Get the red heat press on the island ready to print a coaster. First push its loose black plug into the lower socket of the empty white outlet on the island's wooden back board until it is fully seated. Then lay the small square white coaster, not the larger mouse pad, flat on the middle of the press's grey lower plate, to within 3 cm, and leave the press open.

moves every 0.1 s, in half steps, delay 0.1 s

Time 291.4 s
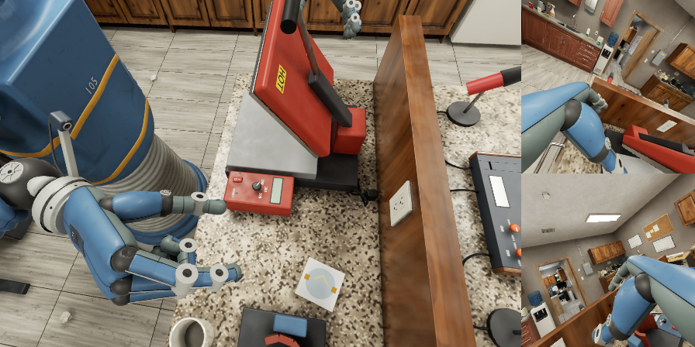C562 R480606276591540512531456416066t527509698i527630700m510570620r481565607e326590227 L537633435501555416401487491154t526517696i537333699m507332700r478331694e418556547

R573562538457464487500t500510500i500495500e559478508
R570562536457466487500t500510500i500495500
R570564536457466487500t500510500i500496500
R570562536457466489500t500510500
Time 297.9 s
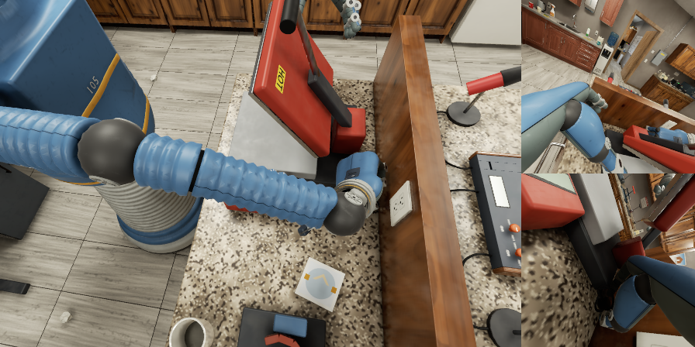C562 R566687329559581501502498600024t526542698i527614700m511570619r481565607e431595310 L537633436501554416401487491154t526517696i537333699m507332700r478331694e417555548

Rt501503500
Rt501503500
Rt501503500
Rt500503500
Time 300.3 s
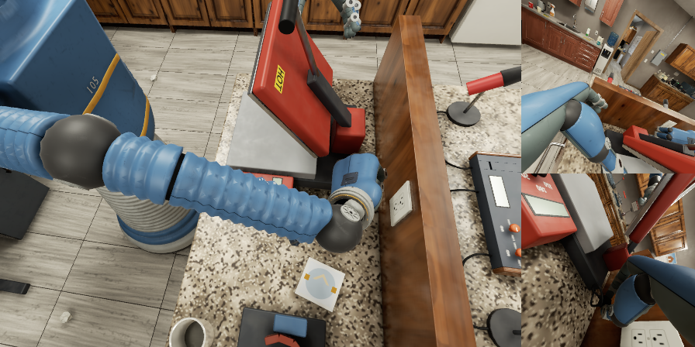C562 R560676322558581506503490599006t527557697i528604699m511572601r481569590e427583302 L537633436501554416401487491154t526517696i537333699m507332700r478331694e417555548

Ri502489497
Rt500512496i501488497
hold
Rt501512496
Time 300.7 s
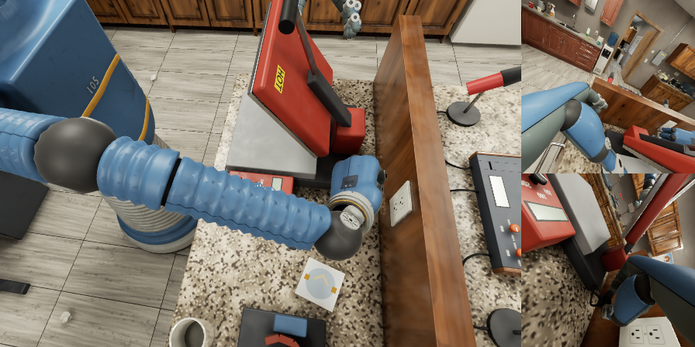C562 R560675321557582508503488599005t527557697i528604699m511572601r481569590e426583301 L537633436501554416401487491154t526517696i537333699m507332700r478331694e417555548

hold
R492496497
R490494497
R490492495
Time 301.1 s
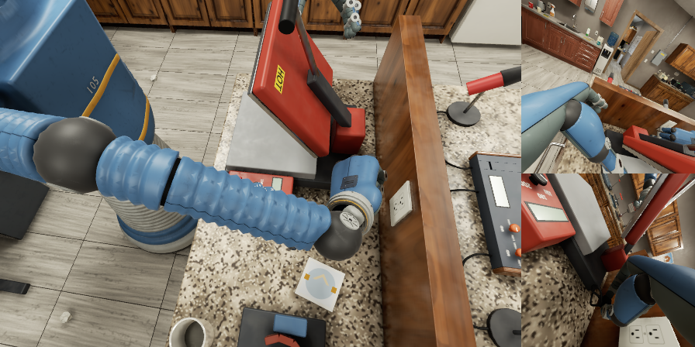C562 R559675321557582508503488599005t527557697i528604699m511572601r481569590e426582301 L537633436501554416401487491154t526517696i537333699m507332700r478331694e417555548

R490492497
hold
hold
hold
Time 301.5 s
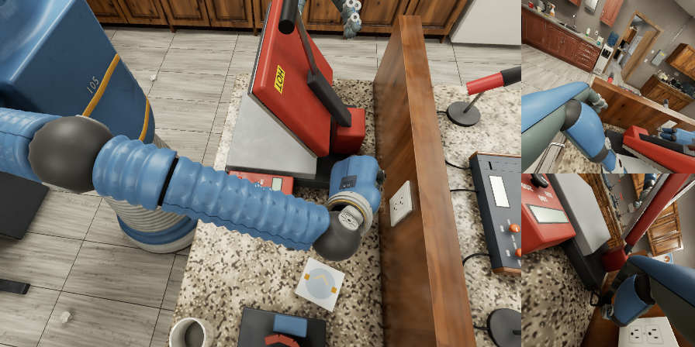C562 R559674321557582508503488599005t527557697i528604699m511572601r481569590e426581301 L537633436501554416401487491154t526517696i537333699m507332700r478331694e417555548

R487484481497496486500
R478470465496494470500t502523492i504477493m500500502r500499502e473474448
R471460454493492456500t505538484i507462485e451456417
R465456454493492448500t505543481i508457482m500500501r500500501
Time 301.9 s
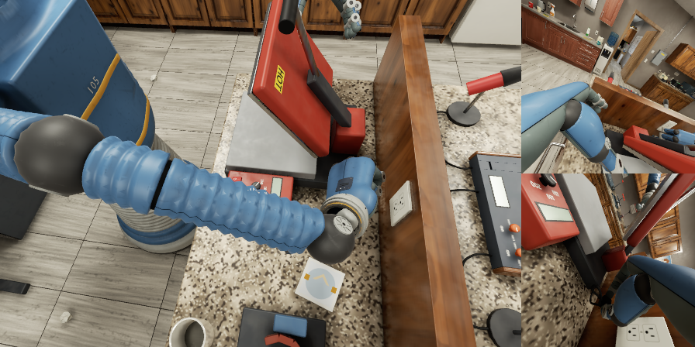C562 R558672317565575507500490600004t527558697i529603699m511572603r481568592e421575295 L537633436500554416401487491154t526517696i537333699m507332700r478331694e417555548

R465462460493494446500m500500499r500500499
R470468466495494446500t505543481
R472476474495496446500r500500499
R477480477494498444500
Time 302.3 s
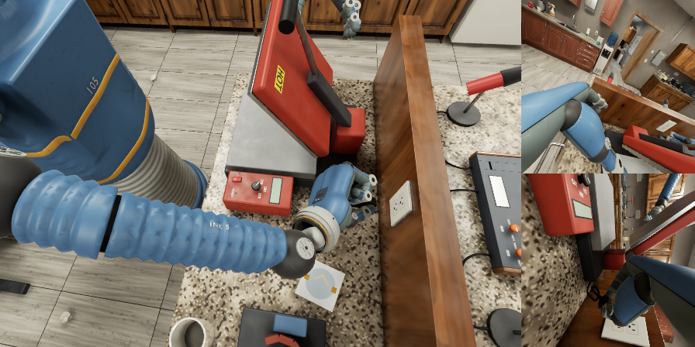C562 R555667312582557506496494600003t527559697i528603699m511572602r481568591e413570282 L537633436501554416401487491154t526517696i537333699m507332700r478331694e417556548

R477486481496500444500
R479488481497500444500
R479490483497500444500e454618411
R483492483497502444500e463624428
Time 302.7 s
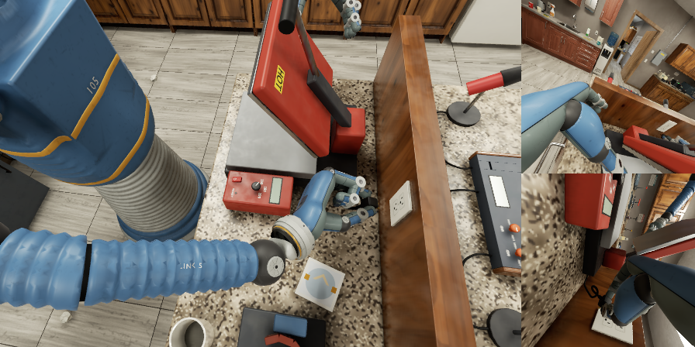C562 R553664310595529504496499600003t527559697i528603699m511572602r481569591e400581261 L537633436500554416401487491154t526517696i537333699m507332700r478331694e417556548

R487492485496502442500e473628446 L498496500
R495490484497502444500e488620469
R507490488497502450500
R517488489498502460500
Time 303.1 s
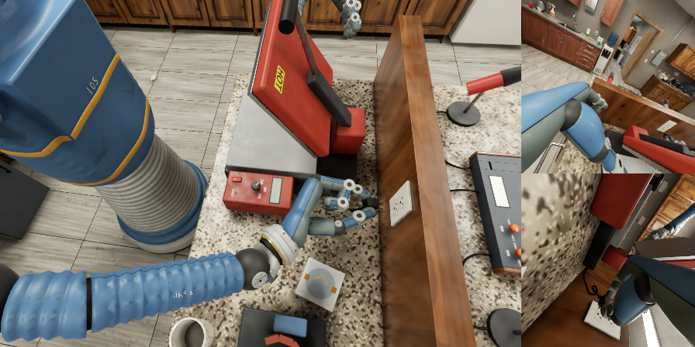C562 R552662308600506503497502600003t527559697i528603699m511572602r481569591e395595253 L537633436501554416401487491154t526517696i537333699m507332700r478331694e418556548

R518488493498502472500
hold
R502492498
hold
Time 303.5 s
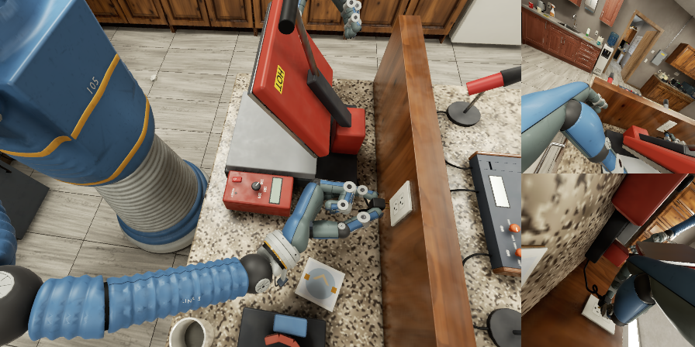C562 R555660307600491502498502600003t528559697i529603699m511572602r481569591e396604253 L537633436501554416401487491154t526517696i537333699m507332700r478331694e418556548

hold
L496496498
R500496498500502500500
R510494497500508500500
R518492499500512502500
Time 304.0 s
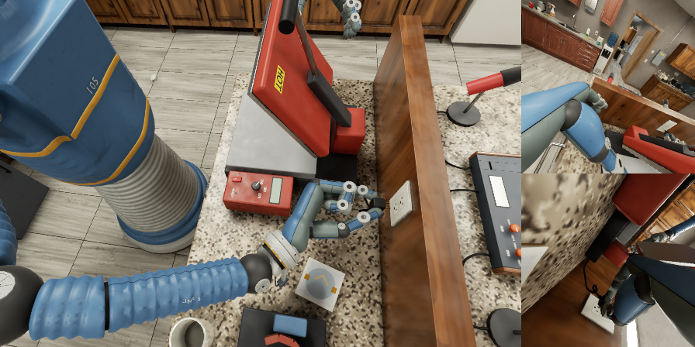C562 R555660307600491502498502600003t528559697i529603699m511572602r481569591e397605253 L537633436501554416401487491154t526517696i537333699m507332700r478331694e418556548

R524492498500512502500
R524492498
R522494497
R518496497 L496496500
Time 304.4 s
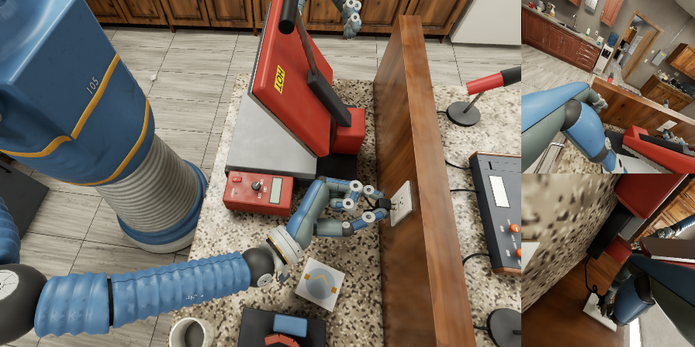C562 R559660307600492496504502600003t528559697i529603699m511572602r481569591e398605255 L537633436501554416401487491154t526517696i537333699m507332700r478331694e418555548

R518496497
R518496495
R518494495
R522494495 L498496500
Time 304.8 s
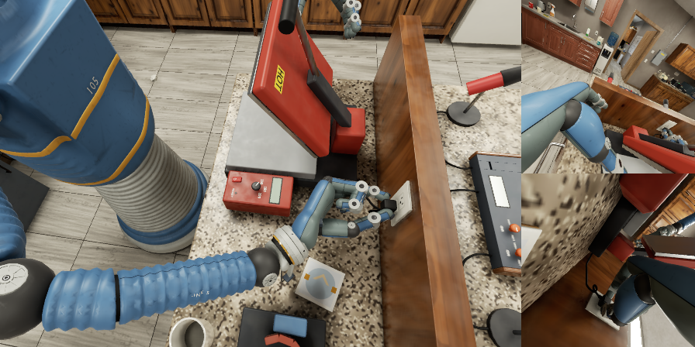C562 R561660306600492497504502600003t528559697i529603699m511572602r481569591e400606256 L537633436501554416401487491154t526517696i537333699m507332700r478331694e417556548

R528494494
R534494494
R534492494
hold
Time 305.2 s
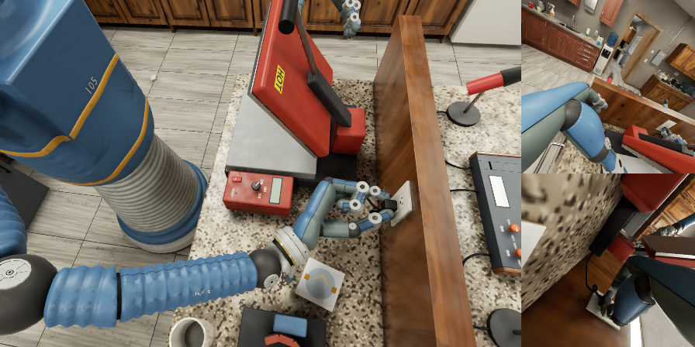C562 R562660306600492497503502600003t527559696i528604699m511572602r481569591e401606258 L536632436500554416401487491154t526517696i537333699m507332700r478331694e418556547

R526492496
R514492499
R504492500
R498492500
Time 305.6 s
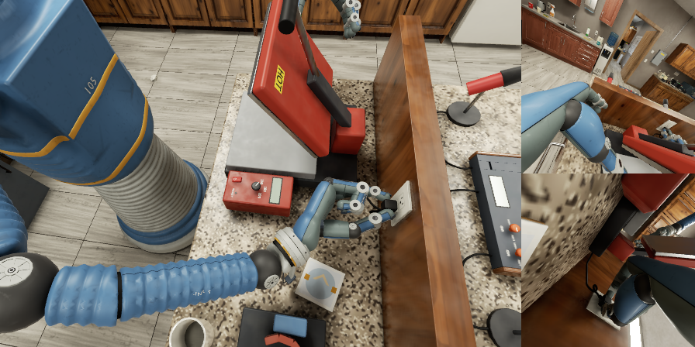C562 R562660306600492497503502600002t527560696i528604699m511572602r481569591e401606258 L537632436501554416401487491154t526517696i537333699m507332700r478331694e418556547

R496492502
R496492500e504512502
Re506512506
R500492502 L494494500
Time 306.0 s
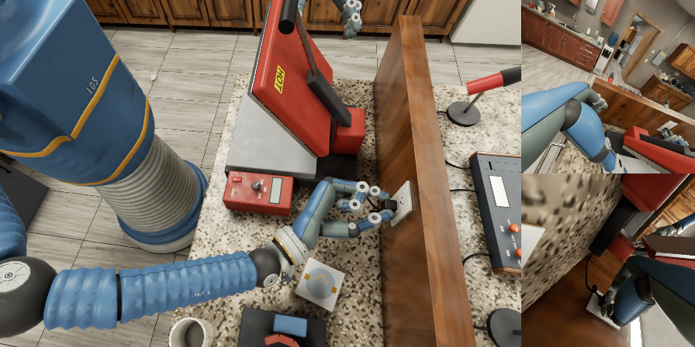C562 R561660306600492496504502600003t528559697i529603699m511572602r481569591e400606256 L537633436501554416401487491154t526517696i537333699m507332700r478331694e418556548

R498492500 L494496498
hold
R496494500500500500500
L496496500
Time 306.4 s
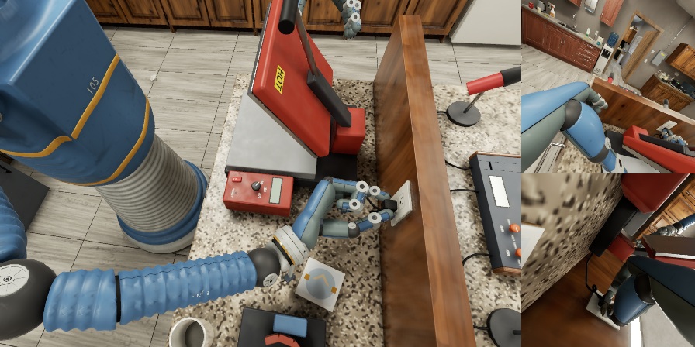C562 R561660306600492496504502600003t528559697i529603699m511572602r481569591e399606256 L537633436501554416401487491154t526517696i537333699m507332700r478331694e418556548

R498494502
hold
R496494500
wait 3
Rt504540482i507459484
Rt502520493i503480494
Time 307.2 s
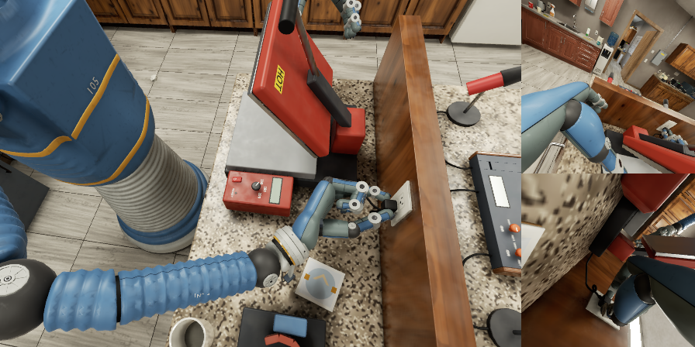C562 R561660306600491496504502600003t529559697i531603699m511572602r481569591e399606256 L537633436500554416401487491154t526517696i537333699m507332700r478331694e417556548

Rt499500500i498500500
R496500500t498499500i497501500
Rt499498500i499502500
Rt499497500i499502500
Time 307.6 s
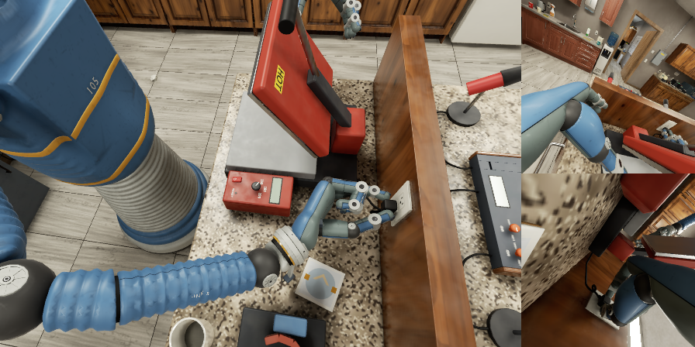C562 R561660306600491496504502600007t529557697i529607699m511572602r481569591e399606256 L537633436500554416401487491154t526517696i537333699m507332700r478331694e417556548

Rt499488500i499505500m500499505r500498504
Rt498487500i498507500m500498511r500497509
Ri499504500m500498512r500496510
Rt500495501i500499500m499500510r500499509
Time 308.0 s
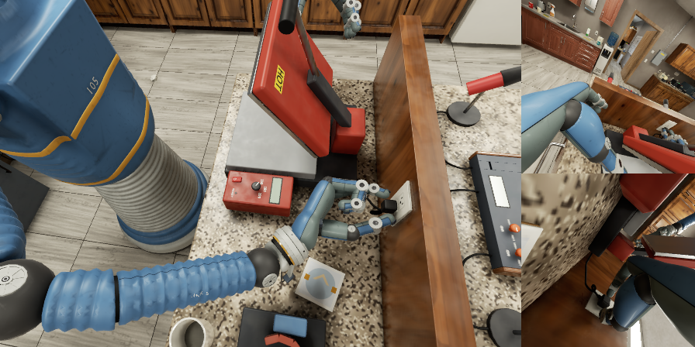C562 R561660306600492496504502600022t527544697i527613699m511569612r481565599e399606256 L537633436501554416401487491154t526517696i537333699m507332700r478331694e418556548

Rt500498501i501496501m499501506r500500506
Ri500495500m500500504r500500504
R496496500t500497500i500499500m500500503
R486494501t500489500i499509500r500500501
